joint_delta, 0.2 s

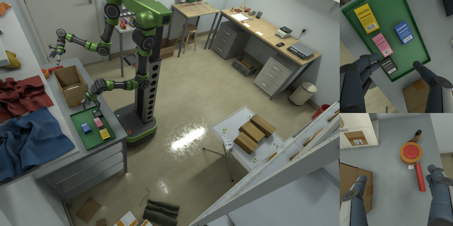R joints 36 11 99 53 -103 57, 571 -409 191, 57 0 -82, 0 -100 0, 126, tips 0 -75 145, 12 74 146, -12 74 147. L joints 1 -7 120 18 -71 142, 503 208 166, 17 11 -98, 82 -57 8, 73, tips 0 46 146, 12 -45 147, -12 -45 147. Torso joints 715. Base. Camera 698 1181 1333, -47 -43 -77, -80 58 16

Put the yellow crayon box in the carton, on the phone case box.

Rt500499500i500499500m500500500 L586495441492546526501t500500500i500500500m500500500 B500500500
